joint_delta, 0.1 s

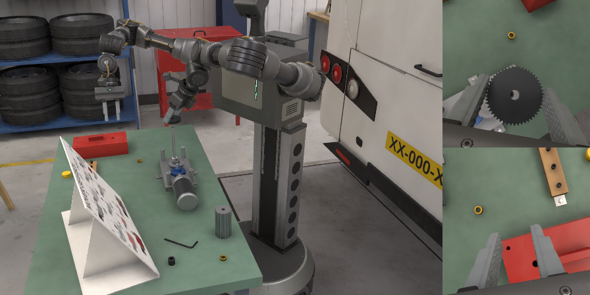R joints 119 61 -113 114 -61 15 -91, 520 -330 1006, 23 35 -91, 84 -54 0, 33. L joints 115 8 -93 122 -55 -2 -41, 414 -82 1055, 18 -50 -85, -94 -34 0, 60. Torso joints 690. Base. Camera 1262 1070 1633, -62 -65 -45, -72 69 -1

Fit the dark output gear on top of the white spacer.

R502501501501499501501500 L488501489503504484492490 T499 B500500500
